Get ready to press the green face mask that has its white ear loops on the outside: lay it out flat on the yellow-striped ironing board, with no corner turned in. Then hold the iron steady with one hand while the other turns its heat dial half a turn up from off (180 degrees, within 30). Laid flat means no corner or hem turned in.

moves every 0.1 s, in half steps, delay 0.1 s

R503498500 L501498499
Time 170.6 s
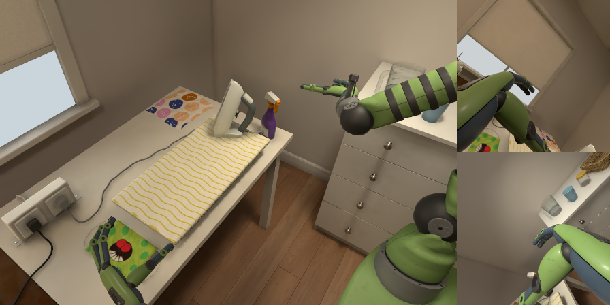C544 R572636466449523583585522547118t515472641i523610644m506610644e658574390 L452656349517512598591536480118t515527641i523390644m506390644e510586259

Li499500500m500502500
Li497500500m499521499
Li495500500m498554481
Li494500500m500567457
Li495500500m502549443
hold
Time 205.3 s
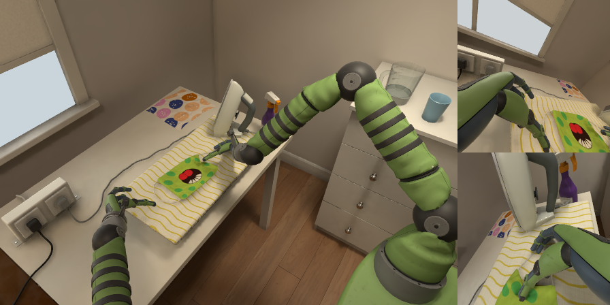C544 R486719477421557522544528585082t515493644i523589644m505592644e585614437 L430709417545556570584500445060t515512643i515407644m506466581e465667276

R517420472m501498500
R527422468m501497500
R530430468m501497500e543450480
R524452476m500498500
hold
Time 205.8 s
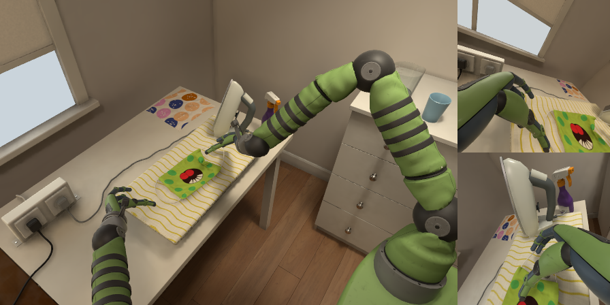C544 R490705472421557522544528585081t515493644i523589644m506590644e592604433 L430709417545556570584501445060t515512643i515407644m506466581e465667276

hold
hold
hold
R521486499500496500500 L531494511503496500500
R538478499500492500500 L559492523506492497500
R554470500499488499500 L583488533508490497500
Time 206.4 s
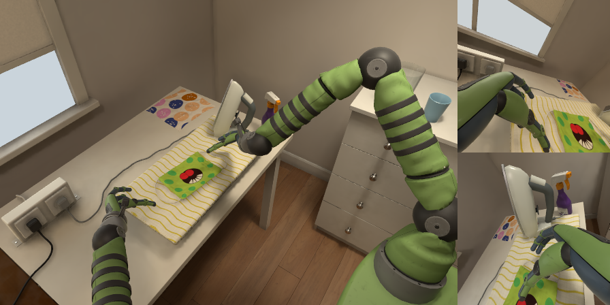C544 R491703471421557522544528586081t515493644i523589644m506589644e595602432 L431709417545556570584501446060t515512643i515407644m506466581e465667276

R558470499499486499500 L592490533507490496500
R558470499499486499500 L590490532507492496500e548332585
R566464499499484499500 L599486534509490494500e566338604
R578460499500482497500 L607484537510486496500e576362611
R586452499500480497500 L619482543513482496500e580384612
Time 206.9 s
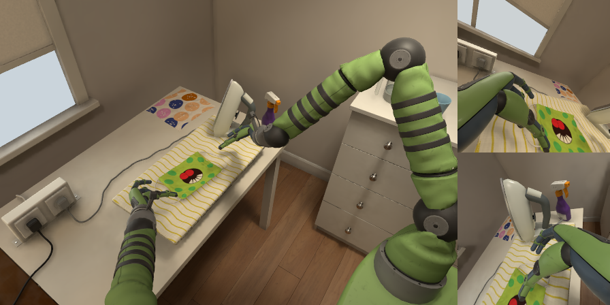C544 R502697471420558514536528589081t515493644i523589644m506589644e607594430 L448707425542550576587501451060t515512643i515407644m506466581e471637289

R592450502500478497500 L623482544513480496500e579410605
R590448509499476499500 L626484547513480496500e574432598
R590450520499476499500 L630486549511482494500e572450592
R583450539497476497500 L634486550511482494500
R576450554499476496500 L634486550511482494500
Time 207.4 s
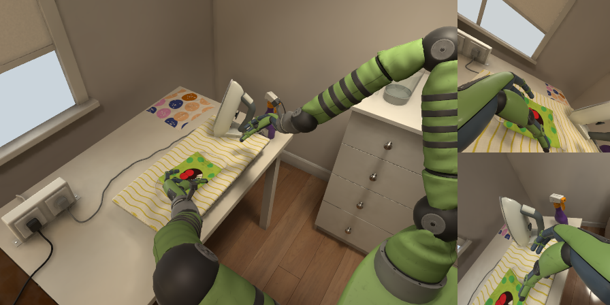C544 R519687471419559502523528593081t515493644i523589644m506589644e626585423 L472703435534542584592502462060t515512643i515407644m506466581e487618309

R563452570500476497500 L636486552511482494500
R555456581500478497500 L634488553511484494500
R546460586499478499500 L631490561511486494500
R542460591499478499500 L626494570510486496500
R538464592499480499500 L616500583508490497500
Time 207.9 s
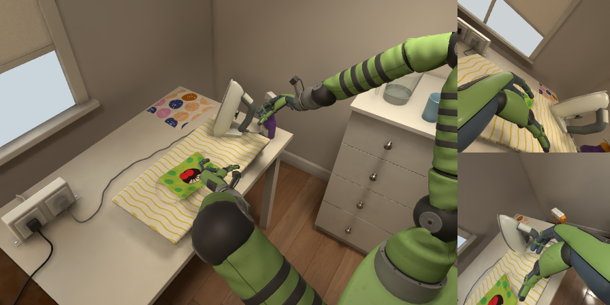C544 R532678486422561487507529595081t515493644i523589644m506589644e636583420 L501700448525533591596500474060t515512643i515407644m506466581e502615329

R531466593500482497500 L606506595506492497500
R515476586500486497500 L590512602
R498486578 L577516604
R484498564 L563514592
R479502552501498501500 L552512578
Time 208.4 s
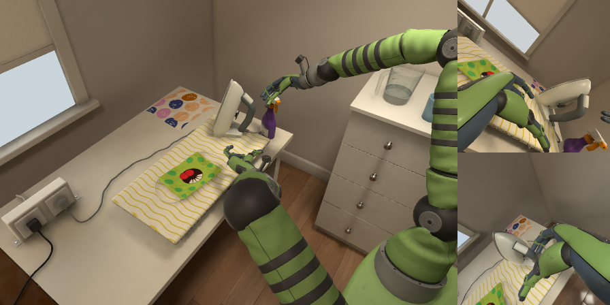C544 R537673502424562479497530595081t515493644i523589644m506589644e633586424 L518702466521530593598500478060t515512643i515407644m506466581e512621343

R483502534 L535508550
R490500518 L520502526
R496498504
L503498500
hold
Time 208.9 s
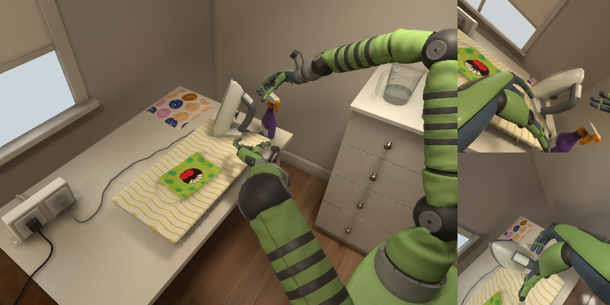C544 R534674510424562478496529596081t515493644i523589644m506589644e629589429 L525704476521529593598500478060t515512643i515407644m506466581e519627351

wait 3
R500496494 L499498496
R499496493
L499496496
R499496496 L499496496
hold
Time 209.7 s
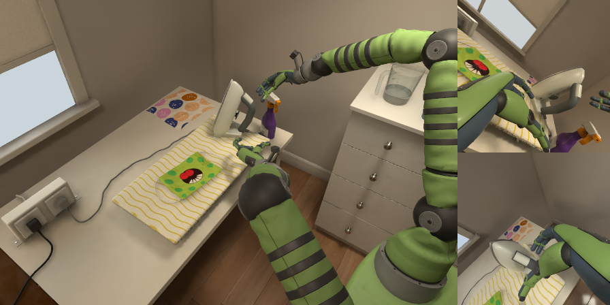C544 R533674509424561478496529596081t515493644i523589644m506589644e629589429 L525704476521529593598499478060t515512643i515407644m506466581e519627351

hold
hold
Lt503498500i500497500m500500501
Lt532485502i501483499m500501515
Lt562446491i504466493m498475553
Lt564413468i509447478m496411563
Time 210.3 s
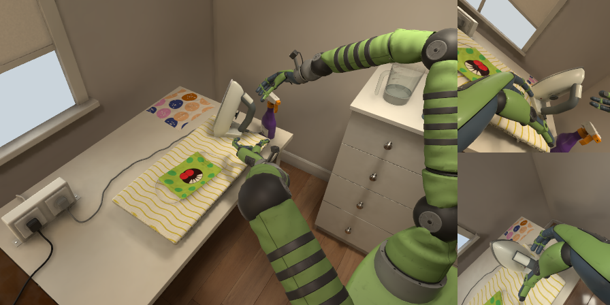C544 R533674509424561478496529596081t515493644i523589644m506589644e629589429 L525704476521529593598499478056t537503645i516395644m506468592e518627351

Lt527398448i510451471m498369523
Lt494423452m500396486
Lt477458474i503487488
Lt487487493i501498498m501491492
Lt491500505i502508508m501521514
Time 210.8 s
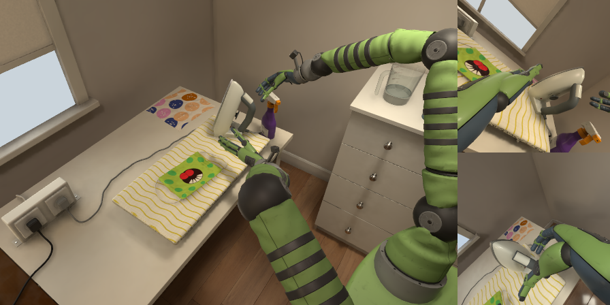C544 R533674509424561478496529596081t515493644i523589644m506589644e629589429 L525704476521529593598499478033t573384587i527338613m504334626e518627351

Lt489510515i503518517m501585522
Lt480517519i502532524m501629478
Lt471519515i502527518m501602430
Lt476514506m501545425
Lt486508501i500510505
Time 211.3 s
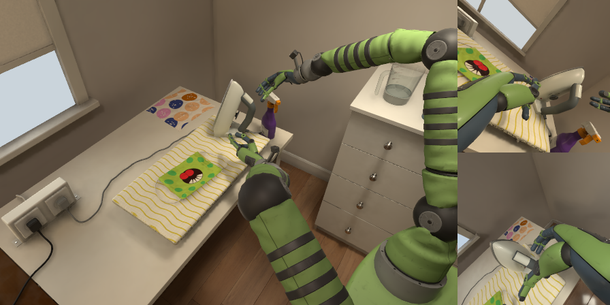C544 R533674509424561478496529596081t515493644i523589644m506589644e629589429 L525704476521529593598499478000t544402608i530372639m505470591e519627351

Lt496505500i499508504m500500489
Lt499503501m500499496
R497502497504504499500t500504501i500496500m500495500 L501500501
R486512497513512496500i500495500 L500506511
R475524497521522493500t500504501i500495500m500495500 L501512521
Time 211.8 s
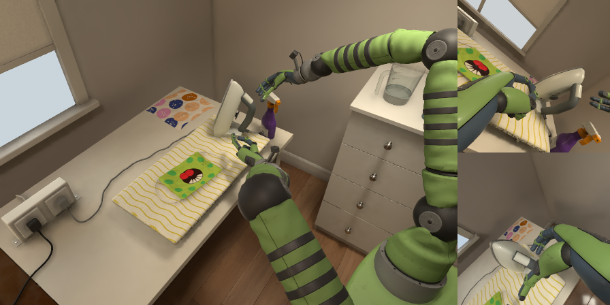C544 R533674509424562479497528596077t515495644i523586644m506586644e629589429 L525704477521529593598500478000t535409608i529381644m506470568e519627351

R466532497525528492500t500504501i500495500m500495500 L501516530
R462536498527530493500t500504500i500495500m500495500 L501516533
R458540500523524494500i500495500m500495500 L501516533
R456542504516516496500t500504500i500495500m500495500 L501516533
R458540505t500505501i500495500m500495500 L503518531
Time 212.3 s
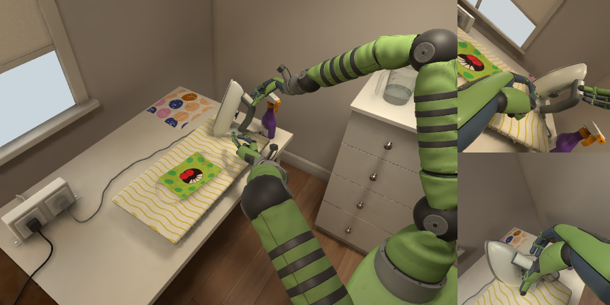C544 R526682511426567502515513598062t515501645i523579644m506578644e620588427 L525707483521529593598499478000t535409608i529381644m506470568e520632354

R465532507504504499500t499505501i500495500m500495500 L503518531500498500500
R479520504t499505501i500495500m500495500 L501516533
Rt500504500i500495500m500495500 L501516533
Rt500504500i500495500m500495500 L501516533
Rt500504500i500495500m500495500 L501516533
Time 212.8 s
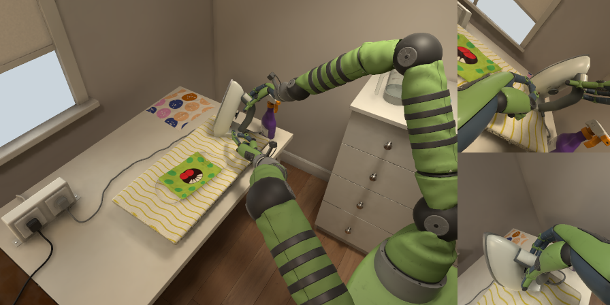C544 R521687513426567506517510598047t515508646i523570644m506570644e613592430 L525711490521530593598499478000t535409608i529381644m506470568e523639358

Rt500505501i500495500m500495500 L503514534
Rt500505500i500495500m500495500 L504512535
Rt500505500i500498500m500495500 L504510535
Rt500504500i500500499m500500499 L504508535
Ri500496499m500498499 L505506534
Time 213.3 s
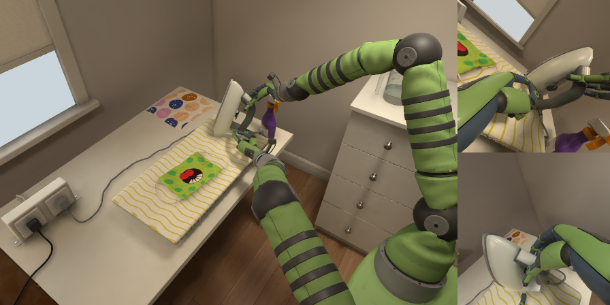C544 R521687513426567506518510598035t515515646i523566644m506564645e613592430 L526714498521530593598499479000t535409608i529381644m506470568e527646362

Rt500512501i499489497m500494498 L505504534
R500496497t501523501i498483495m500490497 L506502531
Rt501527500i498482494m500490496 L504500524
Rt501525499i497481494m500489496 L503500514
Ri497481493m499488495
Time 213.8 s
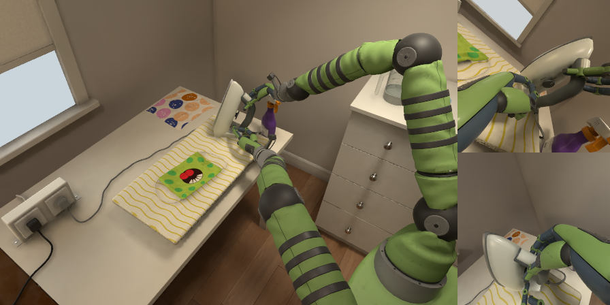C544 R521687513426567506518510598027t515521648i524564644m506564644e613592430 L527716504521530593598499479000t535409608i529381644m506470568e532652365

hold
hold
hold
R500500497 L497486508501498501500
R499504499 L494476517501496501500
R497506497 L497464520
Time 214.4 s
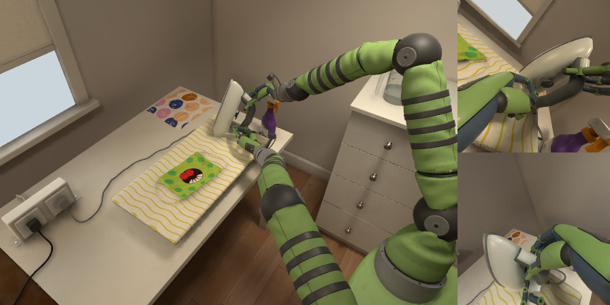C544 R520687513426567507518510598027t514521648i523564644m505564644e613592429 L526715506520529593598500479000t535409608i529381644m506470568e532654366

R496510499 L503460514
L504466504
L503474494
L501480490i503500500
L501482490
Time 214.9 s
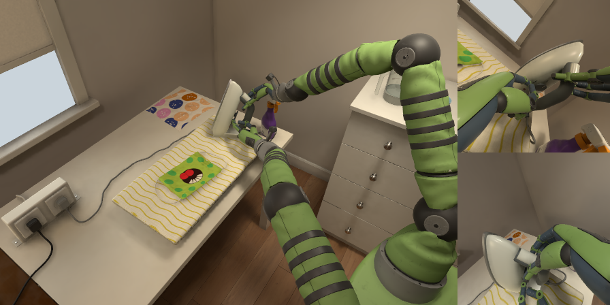C544 R519688513426567507518509598027t515522648i523564644m506564644e612593430 L526710507519530594598499481000t535409608i526380643m506470568e535652366

L503482492501500501500
L503480494i505502501
L504480496
L506482497i506503501
L508484500i507504501
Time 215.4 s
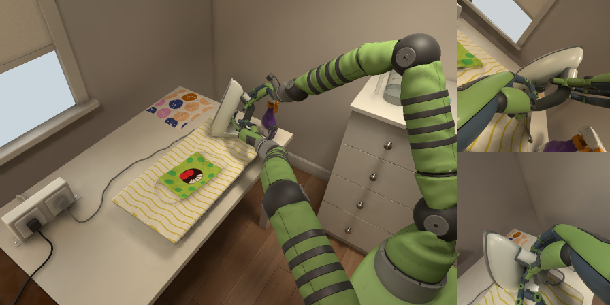C544 R520688513426567507518509598027t515522648i523564644m506564644e613593430 L526707506518529594598498481000t535409608i527379643m506470568e534649365

L508484503
L510486504i505505501
L508486506
L508486506
L506490506i501503501
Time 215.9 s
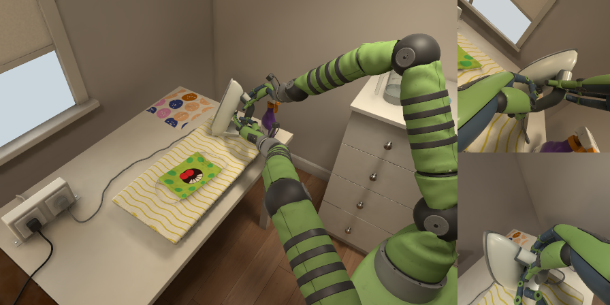C544 R520688513426567507518509598027t515522648i523564644m506564644e613593430 L527704507517529594598499482000t535409608i533382643m506470568e535648365

L503494497
L499498484
R503504494 L499494467i499501501
R503502494 L499498456i497499500
R506500494 L497524455i497498500
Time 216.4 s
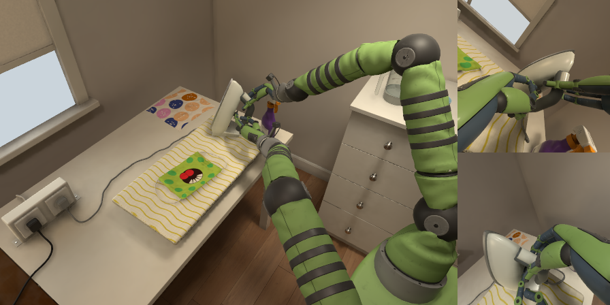C544 R520688513426567507518509598027t515522648i523564644m506564644e612593430 L528703505518529594598500481000t535409608i533384644m506470568e534646365

R506498494 L496556465i497498499
L499572496
L500568523
L500544528
hold
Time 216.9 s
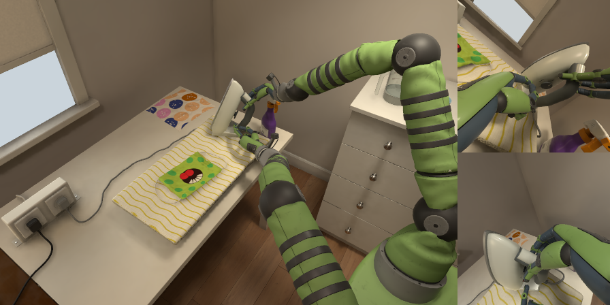C544 R520688513426567507518509598027t514522648i523564644m506564644e613592430 L527714503519529594598500481000t535409608i529381643m506470568e532649365

hold
hold
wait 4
L503496500
hold
Rt502521499i498481494m500488496
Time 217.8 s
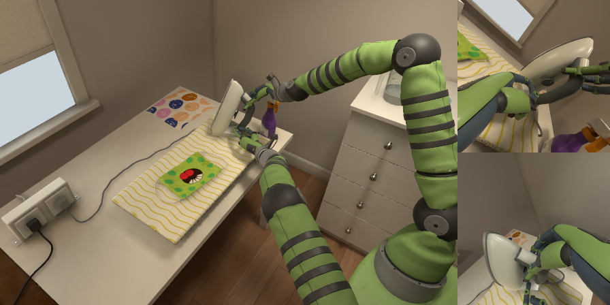C544 R520688513426567507518509598027t514522648i523564644m506564644e613592430 L527716505519529594598500481000t535409608i529381643m506470568e533653366

hold
hold
hold
R499500496 L497488492
R494502497 L493478487
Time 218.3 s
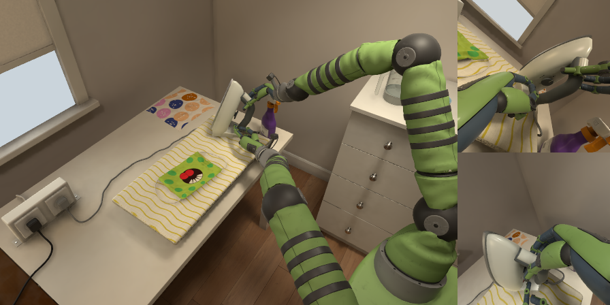C544 R520688513426567507518509598026t514523648i523564645m506564645e613592430 L528716505519529594598500481000t535409608i529381643m506470568e534654366

R492502497 L487470484
R492504497 L485468487
R493504496 L483470494
L484474499
R499504496 L489482500
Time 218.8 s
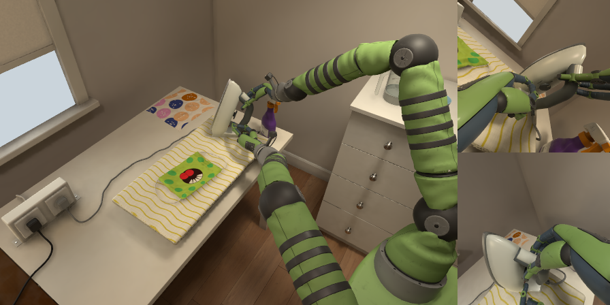C544 R519688513426567507518509598026t515523648i523564645m506564645e611593430 L525711503518529594598500481000t535409608i529381643m506470568e531649365

hold
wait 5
L497498497
hold
hold
R500506494 L500498503
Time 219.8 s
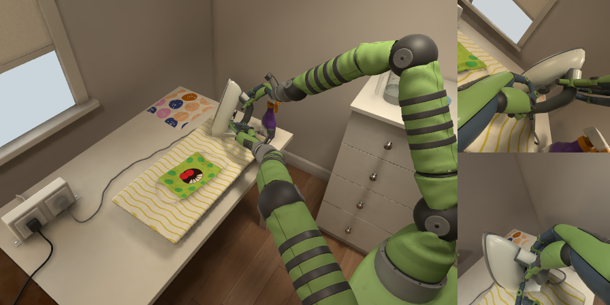C544 R519688513426567507518509598026t515523648i523564645m506564645e611593430 L524709503519529594598500481000t535409608i529382644m506470568e531648364

R500508494 L501498510
L503496517
L501494518i501498500
L501492516
L501490513i502496499
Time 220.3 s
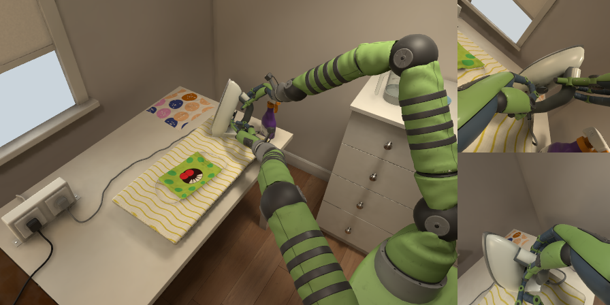C544 R519688513426567507518509598026t516523648i523564645m506563645e611593430 L524709506518529594598500481000t535409608i529385645m506470568e532650365

Li502495498
Li502494498
Li503493497
hold
Li504493497
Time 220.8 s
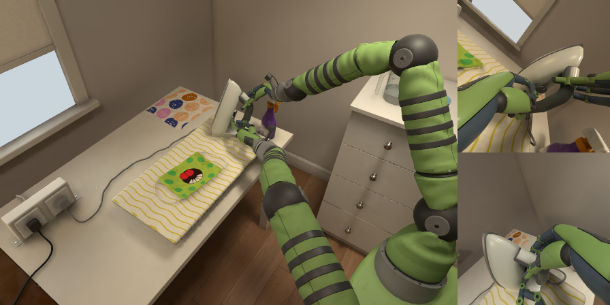C544 R519688513426567507518509598026t516523648i523564645m506563645e611593430 L525709507518529594598499482000t535409608i528384645m506470568e534651366

Li504492497
L499492504i505492497
L500490506i505492497
L503488506
Rt499520498m500489495 L504482504i505493497
L504478501
L503476500i506495497
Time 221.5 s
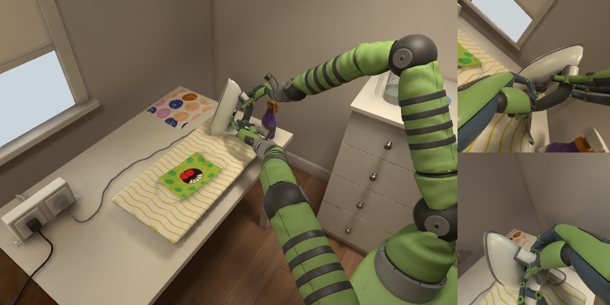C544 R518688514426567507518509598026t516523648i523564645m506563645e611593430 L525709508518529594598499482000t535409608i528380643m506470568e534652366

L503476500
L501474501i507497498
L503474503i507498499
Rt497520499m500490496 L503478503i507499499
L501480504
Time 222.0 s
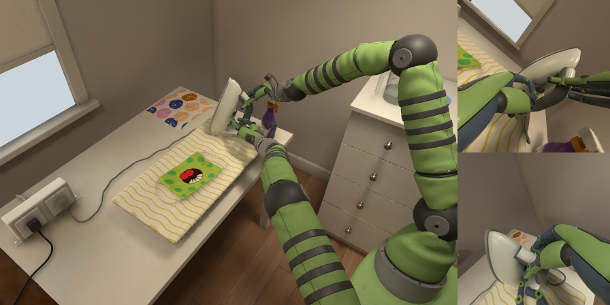C544 R518688514426567507518509598026t517523648i523564645m506563645e611593430 L526706508518530594598498482000t535409608i528378642m506470568e534650366

L501482504i508500500
hold
L501488501501502504500i507500500
hold
hold
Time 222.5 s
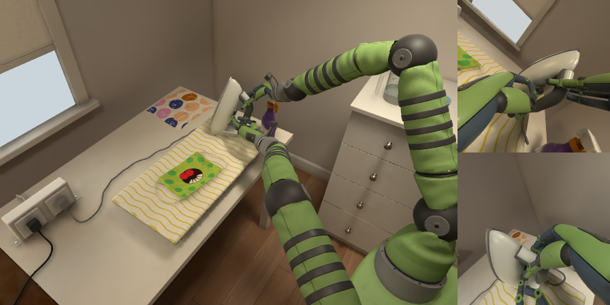C544 R519688514426567507518509598025t517524648i523564645m507563645e611593430 L526705508518530594598498482000t535409608i530380643m506470568e535649366

Li506500499
L501492501
L500496494
R499506493t495518498 L500502486i505500500
L497510477i504500500
R499504496 L497518477i503500500
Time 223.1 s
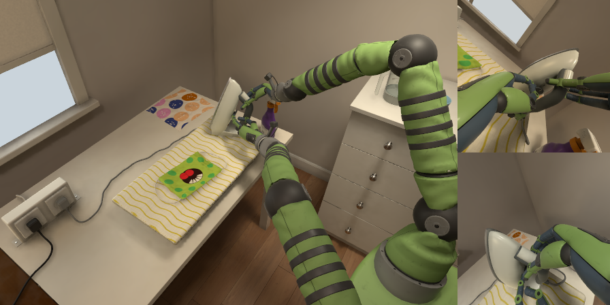C544 R518688513426567507518510598025t516524648i523564645m507563645e611593430 L526705507517530594598498482000t535409608i532381643m506470568e535649366

L494532491
R499504499 L493542507i497500500
L494536525i495500501
L496526533
R500504497 L500512525
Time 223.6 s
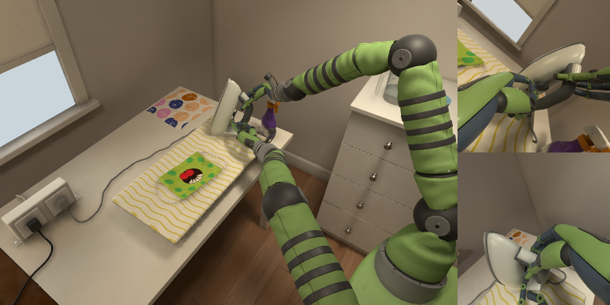C544 R518688513426567507518510598026t515523648i523564645m507563645e610593430 L525712507518529594598500481000t535409608i532380643m506470568e534653366

L500504514i499501500
L500498503
hold
hold
R497506497 L494494500
L492490503
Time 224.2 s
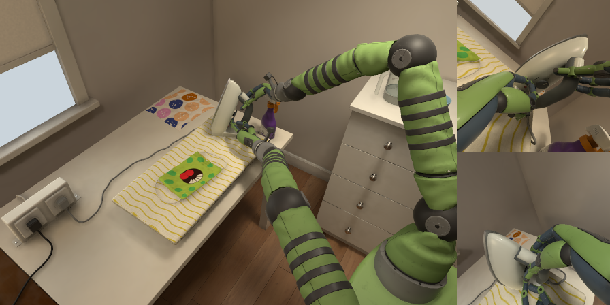C544 R518688513426567507518510598026t515523648i523564645m507563645e610593430 L525713511518529594598500481000t535409608i530381644m506470568e536658368

Rt498519498i498482493 L493484504
L497480506
L501476501i501497499
L501476496
L500476492i504496498
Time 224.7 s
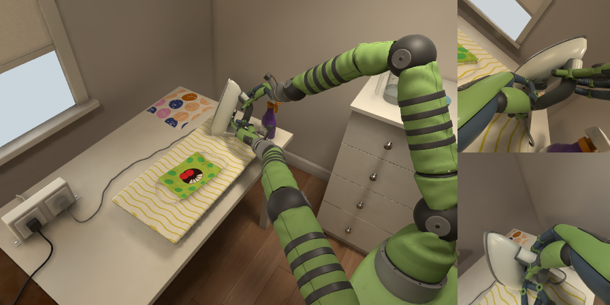C544 R518688513426567507518510598027t515522647i523564645m507563645e610593430 L524712512518530594598499481000t535409608i527384645m506470568e537658368

L499478490i505496498
L497478489i505495498
L500478489i506495498
L499480490
L500482492i511496498
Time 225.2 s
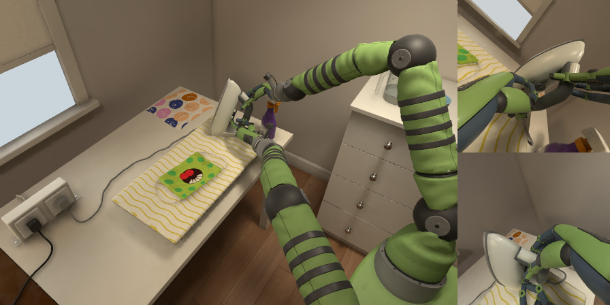C544 R518688514426567507518510598027t515522647i523564645m507563645e610593430 L525710510519530593598497481000t535409608i523382644m506470568e535655367

Li512497498
Rt499520499m499489495 Li513497499
Li514498499
R500506494 Li511498499
Li512499499
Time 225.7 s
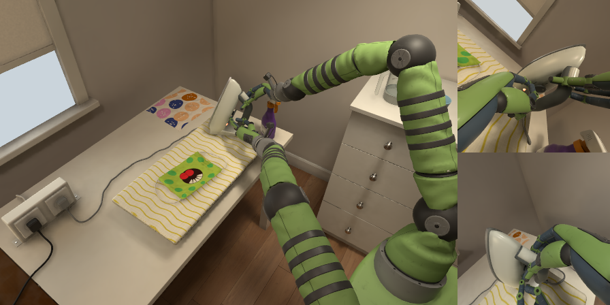C544 R518688514426567507518510598026t515523647i523565645m506564645e610593430 L524708509518529594598497482000t535409608i527379643m506470568e535653366

Li512500499
hold
R497506494 L500496500i510500499
R494506494 L497496503
R492504497 L496494501
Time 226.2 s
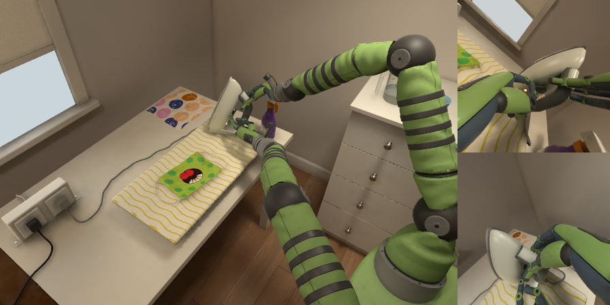C544 R518688514426567507518510598026t515523647i523565645m506564645e610593430 L524708509517529594598497483000t535409608i532381643m506470568e535652366

R492504497 L497494500i506499499
R493504496 L500492497i505499499
L503492497
L506492497
L507496499i501497499
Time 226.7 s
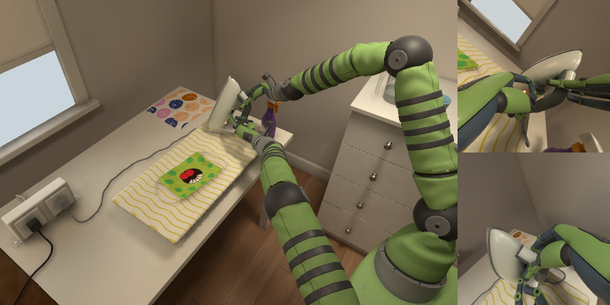C544 R517688515426567507518510598026t515523647i524565645m506564645e608594430 L523706510517529594598499482000t535409608i535382644m506470568e535652366

L506496500i500497499
L506496500i498498500
L503498494i498499500
L501498487i499500500
L502500479i499500500
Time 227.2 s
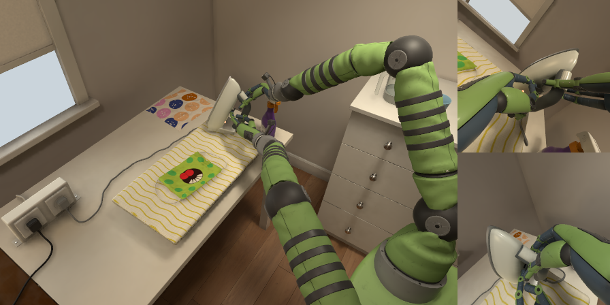C544 R516688515426567507518510598026t515523647i524565645m506564645e608594430 L524705510518529594598500481000t535409608i534380643m506470568e535651366

L502502473i496501500
L499512473
L496528476
L493540493
L491544508
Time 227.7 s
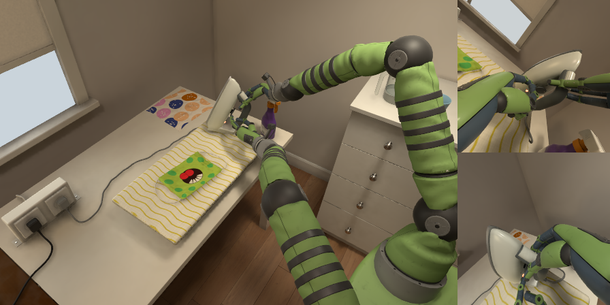C544 R516688515426567507518510598026t515523647i524565645m506564645e609594430 L524707506518529594598500481000t535409608i530381643m506470568e532649365

L493536524
Rt500518499 L494522531
L497510525
hold
hold
